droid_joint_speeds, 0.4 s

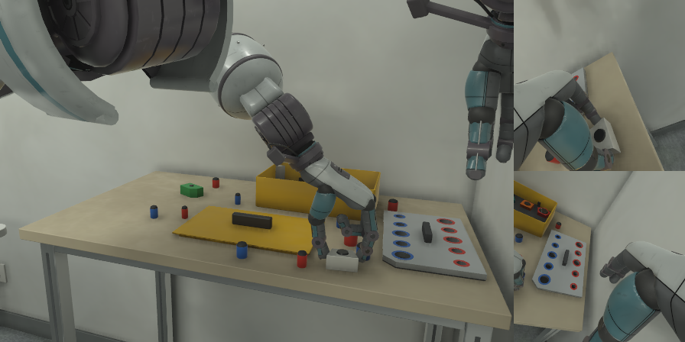R joints 39 147 -41 141 47 -5 82, 444 -464 237, 0 0 -100, 100 0 0, 119, tips 21 -14 152, 30 130 154, 6 130 155. L joints 128 6 -118 119 42 -43 74, 469 -263 33, 0 -1 -100, -43 90 -2, 27, tips 21 -24 153, 22 -89 155, 9 -55 92. Torso joints 407. Base. Camera -178 -529 351, 79 56 -25, 58 -81 2

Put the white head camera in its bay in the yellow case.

[0.00, -0.01, 0.00, 0.00, 0.00, -0.01, 0.00, 0.00, 0.000, 0.000, 0.000, 0.000, 0.000, 0.000, 0.000, 0.000, 0.000, 0.05, 0.00, 0.01, 0.02, 0.05, 0.02, 0.00, 0.91, 0.001, -0.017, -0.003, 0.003, 0.017, -0.003, 0.000, 0.002, -0.012, 0.003, 0.000, 0.000, 0.000]
